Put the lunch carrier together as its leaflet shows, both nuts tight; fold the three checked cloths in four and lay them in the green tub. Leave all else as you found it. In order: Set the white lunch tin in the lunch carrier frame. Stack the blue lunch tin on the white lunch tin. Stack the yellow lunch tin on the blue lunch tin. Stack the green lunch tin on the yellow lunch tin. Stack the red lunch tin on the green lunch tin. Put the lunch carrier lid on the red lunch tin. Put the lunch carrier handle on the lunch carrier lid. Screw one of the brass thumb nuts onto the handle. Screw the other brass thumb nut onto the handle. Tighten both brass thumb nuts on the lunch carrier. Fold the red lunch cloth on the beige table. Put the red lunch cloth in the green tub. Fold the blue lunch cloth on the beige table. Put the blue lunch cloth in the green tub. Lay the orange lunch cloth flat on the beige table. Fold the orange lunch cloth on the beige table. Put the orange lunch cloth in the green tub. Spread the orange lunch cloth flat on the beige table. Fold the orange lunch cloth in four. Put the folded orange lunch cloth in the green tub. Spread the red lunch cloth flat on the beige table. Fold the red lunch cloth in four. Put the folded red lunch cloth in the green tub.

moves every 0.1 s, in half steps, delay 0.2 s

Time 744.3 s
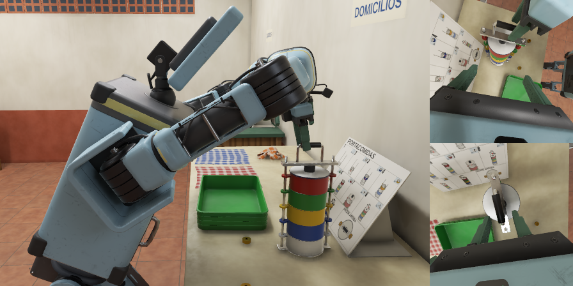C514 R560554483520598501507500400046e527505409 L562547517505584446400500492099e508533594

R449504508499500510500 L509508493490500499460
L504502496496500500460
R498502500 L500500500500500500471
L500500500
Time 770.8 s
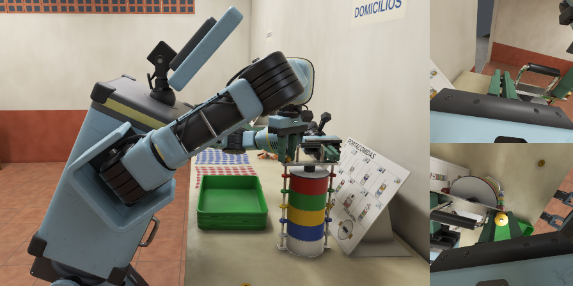C514 R551565482501600500418501443036e526504410 L584563482508509401400500492007e517575578

R502498500500492500500
R502498500500460500500
R500500500500428502500
R500502500500412502500e514522495
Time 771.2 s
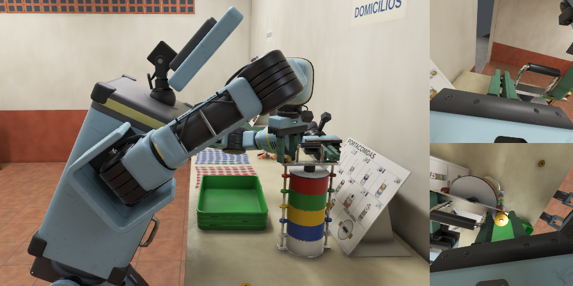C514 R551564482501600500421500438036e527505409 L584563482508509401400500492007e517575578

R502500500500408500500
R502500500500408500500
R500502500500408500500e510522495
R500500500502408500500
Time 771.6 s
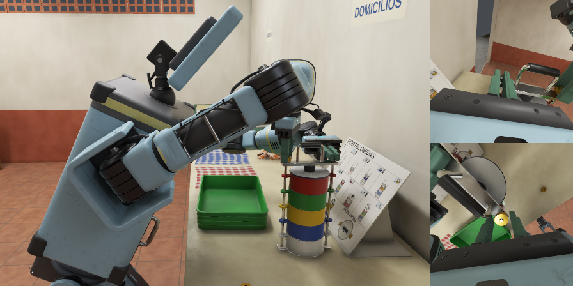C514 R551564482500600500467500405036e529509409 L584563482508509401400500492007e517575577

R500500500502406500500
R500502500500408500500e510520501
R500500500500408500500
R500500500500408500500e508516503
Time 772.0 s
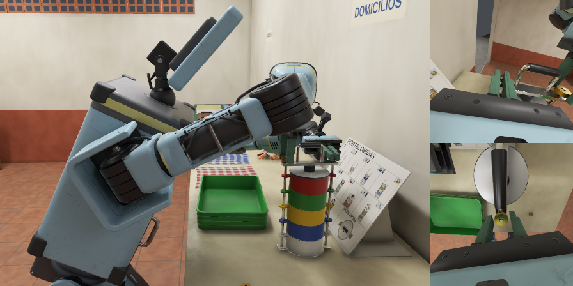C514 R551565482500600500544500410036e532516408 L584563482508509401400500492007e517575578

R502500500500414500500
R500500500500446500500
hold
hold
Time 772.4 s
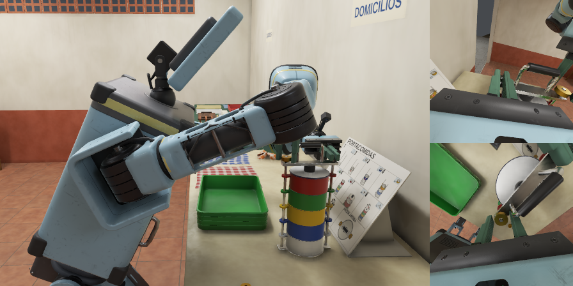C514 R551564482500600500589500455036e534519408 L584563482508509401400500492007e517575578

hold
R502502500500500500481
hold
hold
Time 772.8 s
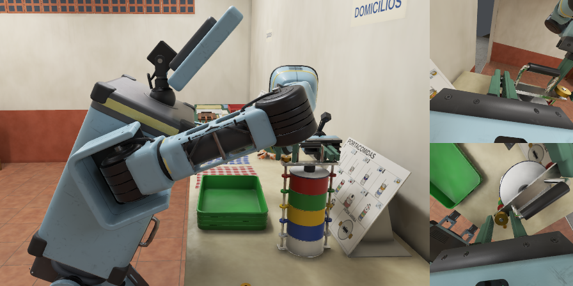C514 R551565482500600500591500458031e534519408 L584563482508509401400500492007e517575577

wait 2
R500502500
R500504500498522500500
R500504500498558500500e494486502
R500504500500584500500
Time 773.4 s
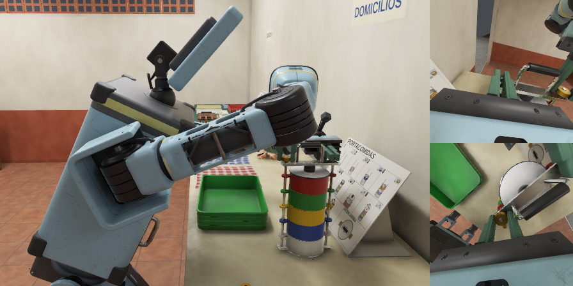C514 R551565482500600500588500452027e534519408 L584563482508509401400500492007e517575578

R500504500500592500500
R500504500498592500500e490478501
R500504500498594500500
R500504500500594500500e488474503
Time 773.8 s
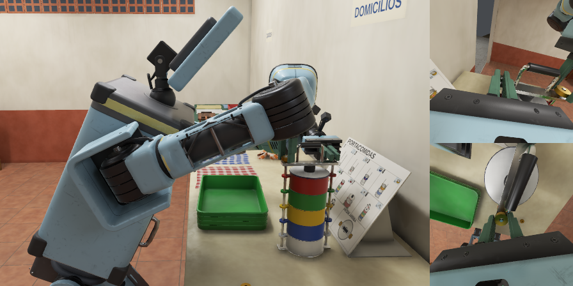C514 R551565482500600500548500413027e532516408 L584563482508509401400500492007e517575577

R500504500498592500500
R500504500498592500500
R500504500500592500500e488478505
R500504500500594500500
